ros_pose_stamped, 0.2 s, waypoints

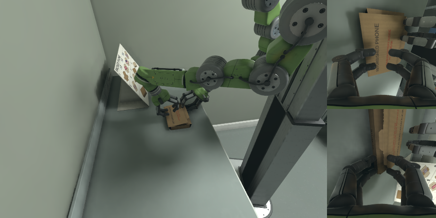R 379 -73 35, 71 21 -67, 64 20 74, 24, tips 19 -20 147, 18 20 147, -18 20 146, -18 -20 147. L 446 5 53, -45 -12 -89, -85 -25 46, 25, tips 18 21 130, 18 -20 130, -18 -19 130, -18 19 130. Base. Camera 346 709 643, 15 -76 -63, -99 -15 -5
right_pose: {position: {x: 0.3788, y: -0.0729, z: 0.0348}, orientation: {x: 0.543, y: 0.735, z: 0.325, w: 0.242}}
right_gripper: {position: 0.0238}
right_thumb: {thumb_x: 0.0185, thumb_y: -0.0197, thumb_z: 0.1468}
right_index: {index_x: 0.0184, index_y: 0.0200, index_z: 0.1466}
right_middle: {middle_x: -0.0184, middle_y: 0.0197, middle_z: 0.1464}
right_ring: {ring_x: -0.0184, ring_y: -0.0198, ring_z: 0.1465}
left_pose: {position: {x: 0.4461, y: 0.0053, z: 0.0529}, orientation: {x: 0.778, y: -0.581, z: -0.148, w: 0.188}}
left_gripper: {position: 0.0250}
left_thumb: {thumb_x: 0.0184, thumb_y: 0.0213, thumb_z: 0.1304}
left_index: {index_x: 0.0184, index_y: -0.0196, index_z: 0.1305}
left_middle: {middle_x: -0.0184, middle_y: -0.0192, middle_z: 0.1302}
left_ring: {ring_x: -0.0184, ring_y: 0.0193, ring_z: 0.1304}
base: {forward: 0.0000, left: 0.0000, turn_left: 0.000}

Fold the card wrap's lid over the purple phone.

right_pose: {position: {x: 0.3787, y: -0.0728, z: 0.0342}, orientation: {x: 0.543, y: 0.736, z: 0.325, w: 0.242}}
right_gripper: {position: 0.0234}
right_thumb: {thumb_x: 0.0185, thumb_y: -0.0196, thumb_z: 0.1468}
right_index: {index_x: 0.0184, index_y: 0.0199, index_z: 0.1467}
right_middle: {middle_x: -0.0184, middle_y: 0.0199, middle_z: 0.1465}
right_ring: {ring_x: -0.0184, ring_y: -0.0202, ring_z: 0.1465}
left_pose: {position: {x: 0.4805, y: -0.0068, z: 0.0432}, orientation: {x: 0.777, y: -0.581, z: -0.148, w: 0.192}}
left_gripper: {position: 0.0210}
left_thumb: {thumb_x: 0.0184, thumb_y: 0.0183, thumb_z: 0.1304}
left_index: {index_x: 0.0184, index_y: -0.0181, index_z: 0.1304}
left_middle: {middle_x: -0.0184, middle_y: -0.0182, middle_z: 0.1302}
left_ring: {ring_x: -0.0184, ring_y: 0.0186, ring_z: 0.1305}
